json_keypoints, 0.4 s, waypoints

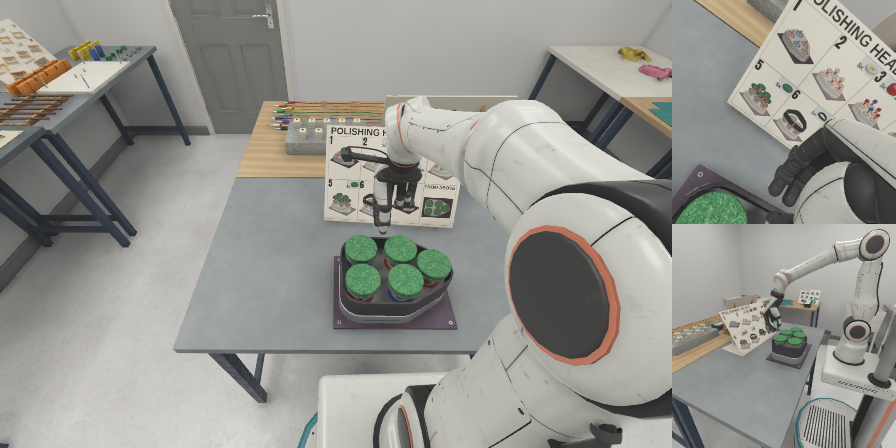R 507 21 164, -36 1 -93, 93 -11 -36, 16, tips 22 48 176, 33 85 178, 9 84 178, -14 57 94, -31 55 84. Base. Camera 19 154 713, 66 -2 -75, -3 -100 0
{"arm": {"points": [550.2, 19.4, 275.7, 490.7, 23.0, 170.0, 523.7, 19.0, 157.3], "thumb": [21.6, 47.8, 176.2], "index": [33.2, 84.9, 178.1], "middle": [8.8, 84.5, 177.8], "ring": [-13.9, 57.1, 93.8], "little": [-30.7, 55.4, 84.3]}, "base": [0.0, 0.0, 0.000]}

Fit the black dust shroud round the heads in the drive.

{"arm": {"points": [550.8, 9.7, 290.4, 481.4, 14.1, 188.7, 532.5, 8.0, 168.6], "thumb": [21.6, 36.0, 176.2], "index": [33.8, 96.7, 178.1], "middle": [8.8, 96.9, 177.8], "ring": [-13.9, 57.2, 94.0], "little": [-30.5, 55.3, 84.4]}, "base": [-0.5, -0.1, 0.000]}
